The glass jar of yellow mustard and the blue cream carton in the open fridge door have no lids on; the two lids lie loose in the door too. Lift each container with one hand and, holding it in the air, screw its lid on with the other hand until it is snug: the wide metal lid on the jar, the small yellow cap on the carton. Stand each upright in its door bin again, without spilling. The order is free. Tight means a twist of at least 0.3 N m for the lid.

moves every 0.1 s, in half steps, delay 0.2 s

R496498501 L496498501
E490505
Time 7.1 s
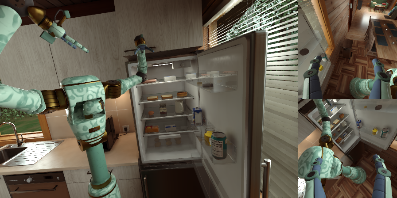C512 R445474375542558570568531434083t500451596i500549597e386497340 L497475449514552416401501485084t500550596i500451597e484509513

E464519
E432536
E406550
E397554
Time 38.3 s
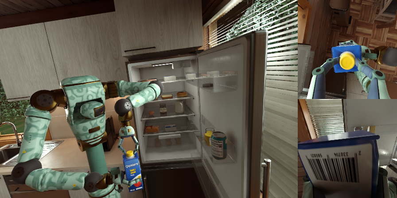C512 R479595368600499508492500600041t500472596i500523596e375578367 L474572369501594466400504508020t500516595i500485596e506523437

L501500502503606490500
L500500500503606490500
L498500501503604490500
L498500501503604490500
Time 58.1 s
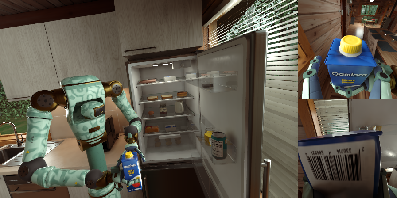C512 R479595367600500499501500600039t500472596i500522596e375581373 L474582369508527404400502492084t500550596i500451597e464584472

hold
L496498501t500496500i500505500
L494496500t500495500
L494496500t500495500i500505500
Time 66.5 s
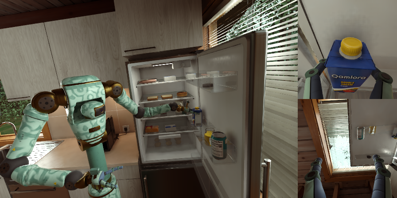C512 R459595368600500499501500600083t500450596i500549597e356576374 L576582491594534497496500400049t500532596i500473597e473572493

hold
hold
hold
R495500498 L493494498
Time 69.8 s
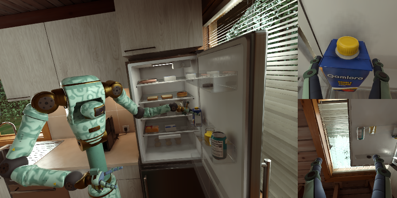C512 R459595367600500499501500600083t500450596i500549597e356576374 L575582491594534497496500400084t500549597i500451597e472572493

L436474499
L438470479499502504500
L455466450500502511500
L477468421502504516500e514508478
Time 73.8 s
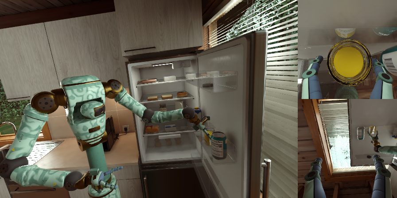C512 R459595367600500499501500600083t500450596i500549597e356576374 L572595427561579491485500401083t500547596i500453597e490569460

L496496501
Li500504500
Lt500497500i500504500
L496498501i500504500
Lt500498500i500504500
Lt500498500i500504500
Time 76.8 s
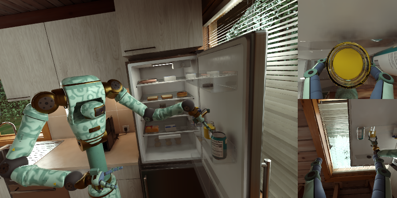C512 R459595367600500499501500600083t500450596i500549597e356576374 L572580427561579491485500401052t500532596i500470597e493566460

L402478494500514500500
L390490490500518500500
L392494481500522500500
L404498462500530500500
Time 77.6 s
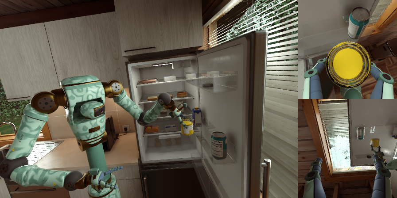C512 R459595367600500499501500600083t500450596i500549597e356576374 L537572416555579471454500411052t500532596i500470597e481576467

L427506432500548500500
L427510437500548500500
L428514440500546500500
L431516442498546501500
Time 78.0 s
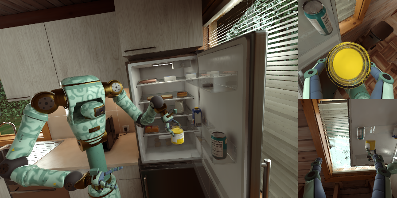C512 R459595367600500499501500600083t500450596i500549597e356576374 L521574400541579455426500433052t500532596i500470597e478578464

L431518442498546501500
L429518442500546500500
R499496503500498500500 L426518445500546500500
R506490500500490500500 L423516451500548500500e499500479
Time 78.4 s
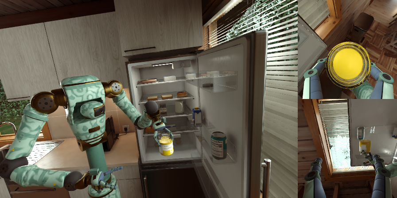C512 R459595367600500499501500600083t500450596i500549597e356576374 L506578387523579443408500462052t500532596i500470597e476579459

R512484498500482500500 L422516453500548500500
R508488497500486500500 L423518455500546500500
L425516456498544501500
L438512467498536501500
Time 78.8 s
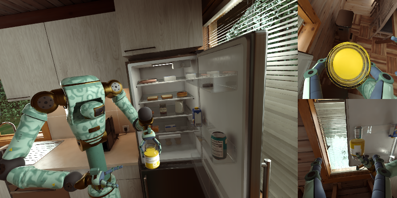C512 R461593367600500507493500600083t500450596i500549597e358573367 L489583375502579439400500497052t500532596i500470597e475580454

R498498505 L454506478500526500500
L476502492500514500500
hold
hold
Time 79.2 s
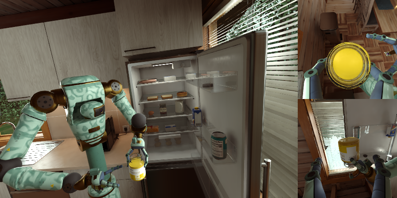C512 R461593367600500508492500600083t500450596i500549597e358573367 L477585368487579440402500521052t500532596i500470597e474580450

L501498502500500500500
hold
hold
L499496504
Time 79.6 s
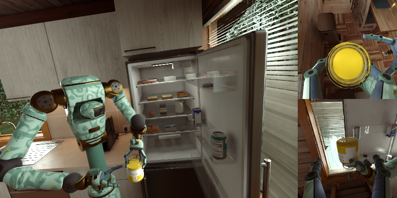C512 R461593367600500508492500600083t500450596i500549597e358573367 L477586368487579440402500521052t500532596i500470597e474580450

hold
R500498506
R502498506
hold
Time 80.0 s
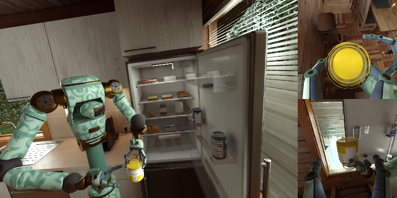C512 R461593367600500508492500600083t500450596i500549597e358573367 L477586368487579440402500521052t500532596i500470597e474580450

hold
hold
R519498506t500505500i500495500
R542496511
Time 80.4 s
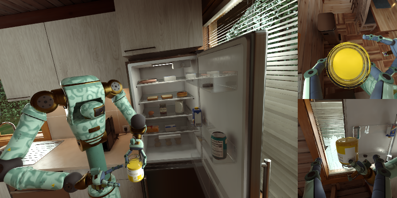C512 R461593367600500508492500600083t500450596i500549597e358573367 L477586368487579440402500521052t500532596i500470597e474580450

R555496511t500505500
R556498510t500504500i500496500
R554498509t500504500i500496500
R549498508i500496500
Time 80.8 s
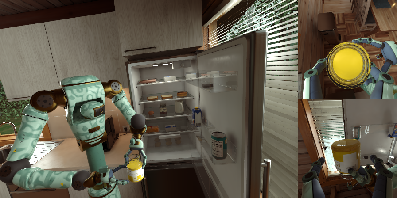C512 R472593368600500508492500600076t500456597i500543597e368576367 L477586368487579440402500521052t500532596i500470597e474580450

R542498506t500503500i500496500
R535498505i500496500
R520498503t500503500i500496500
Rt500503500i500496500
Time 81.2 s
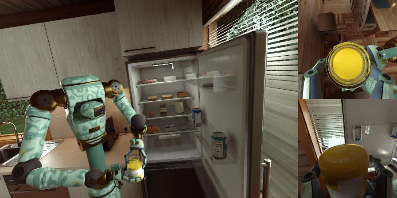C512 R482593369600500508492500600067t500461597i500538597e377578368 L477586368487579440402500521052t500532596i500470597e474580450

Ri500496500
Rt500497500i500496500
Ri500496500
Ri500496500
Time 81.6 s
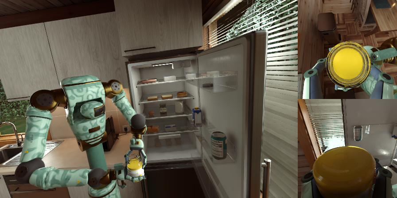C512 R482592369600500508492500600061t500461597i500533597e378578368 L477586368487579440402500521052t500532596i500470597e474580450

Ri500496500
Ri500496500
Ri500496500
Ri500496500
Ri500495500
Ri500495500
Ri500495500
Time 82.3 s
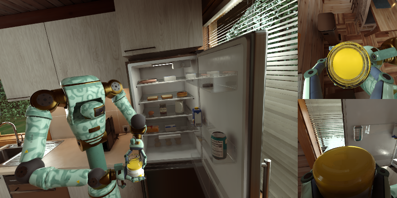C512 R483593369600500508492500600056t500459597i500526597e378578368 L477586368487579440402500521052t500532596i500470597e474580450

Ri500495500
Ri500494500
Ri500497500
Rt500519499i500481493
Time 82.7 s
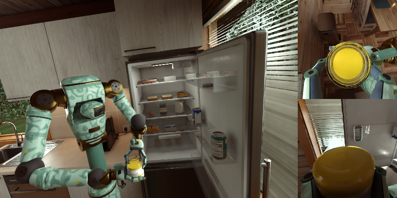C512 R483593369600500508492500600051t500459597i500521597e378578368 L477586368487579440402500521052t500532596i500470597e474580450

Rt500534494i500467481
Rt500540488i500460468
Rt500531490
Rt500525492i500463473
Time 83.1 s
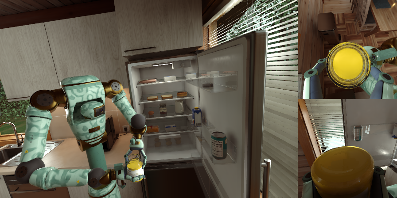C512 R483593369600500508492500600033t500473596i500516595e378578368 L477586368486579440402500522052t500532596i500470597e474580450

Rt500524493i500464474
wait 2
Lt500482498i500527494
Lt500499500i500500501
Lt500502500i500498500
L499500503t500503500i500496500
Lt500508500i500490499
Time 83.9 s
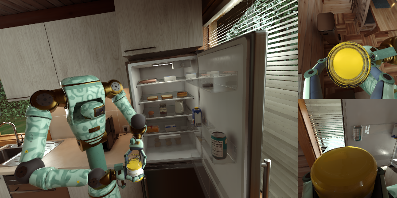C512 R483593369600500508492500600030t500475595i500516594e378578367 L477586368486579440402500522056t500535596i500468597e474580450

Lt500510500i500490500
L499498503t500507500
Lt500501501
hold
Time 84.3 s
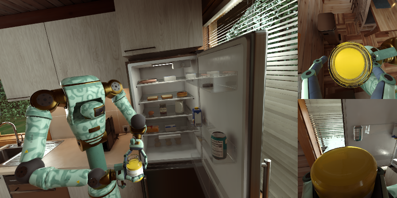C512 R482593369600500508492500600030t500475595i500516594e378578368 L477586368487579440402500521076t500545596i500459597e474580450

hold
Lt500499500
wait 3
L498490507
L501472515
L507450525
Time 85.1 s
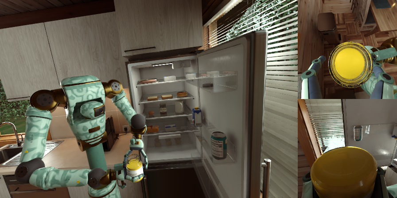C512 R483593369600500508492500600030t500475595i500516594e378578368 L477585369487579440402500521075t500543597i500457597e474580450

L513432536500496500500
L523420541500488500500
L540414541500476500500
L557414537502462499500e562454502
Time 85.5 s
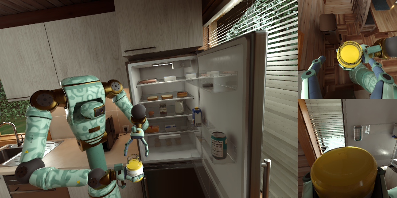C512 R483593369600500508492500600030t500475595i500516594e378578368 L480572375489579439402500517075t500543597i500457597e479577450

L571414532502450499500e587428514
L580412534502444499500e591412523
L579412538500444500500e582402528
L575412544501444502500e569396535
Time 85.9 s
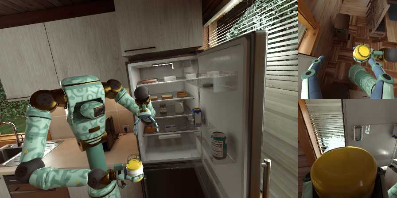C512 R483593369600500508492500600030t500475595i500516594e378578368 L496553382510580440401500483075t500543597i500457597e495563452

Ri500464475 L568412550501444502500e556394540
L564412556500444500500e544394546
L560412564500446500500e530396544
L559412566501446502500e519402542
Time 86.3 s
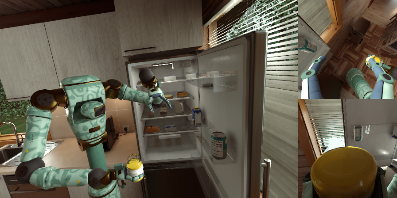C512 R483593370600500508492500600030t500475595i500516594e378578368 L512535393533580450417500445075t500543597i500457597e507541462

L559412566502446499500e509406539
Re502496495 L560416564502448499500e500414532
L564420562500450500500e495424523
L573430557500452500500e493438517
